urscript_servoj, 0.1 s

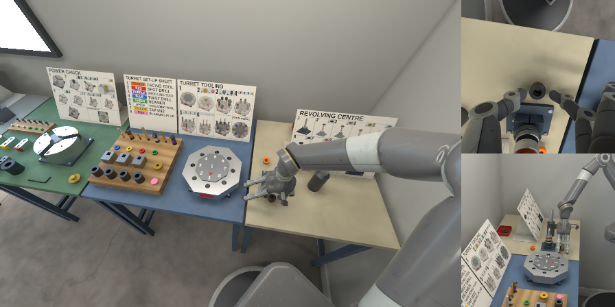R joints -7 35 46 122 -50 44 -63, 364 329 897, -2 3 -100, -65 76 4, 43, tips 0 -34 176, 30 123 159, 0 32 178, -30 124 157. Torso joints 774. Base. Head 46 52. Camera -8 211 1637, 43 44 -79, 72 -70 0
servoj([-0.1207, 0.6161, 0.7950, 2.1322, -0.8676, 0.7596, -1.1049])
rq_move(183)
set_thumb([0.000, -0.034, 0.176])
set_index([0.030, 0.123, 0.159])
set_middle([0.000, 0.032, 0.178])
set_ring([-0.030, 0.124, 0.157])
set_torso([0.774])
set_base([0.000, 0.000, 0.0000])
set_head([0.8013, 0.9084])

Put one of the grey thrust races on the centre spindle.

servoj([-0.1336, 0.6300, 0.7782, 2.1335, -0.8811, 0.7414, -1.0868])
rq_move(197)
set_thumb([0.000, -0.029, 0.176])
set_index([0.030, 0.125, 0.157])
set_middle([0.000, 0.027, 0.178])
set_ring([-0.030, 0.124, 0.158])
set_base([0.000, 0.000, 0.0002])
